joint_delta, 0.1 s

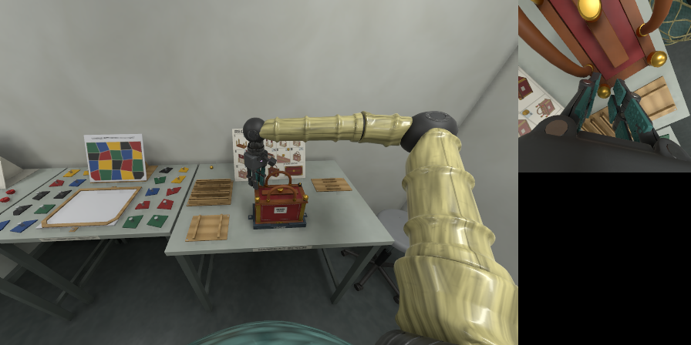R joints 110 46 74 112 -78 -84 -144, 685 -160 179, 0 -1 -100, -46 89 -1, 25. Torso joints 605. Base. Camera 135 -23 648, 78 -21 -59, -26 -97 0

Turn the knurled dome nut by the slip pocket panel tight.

R500500500500500500483500 B500500500
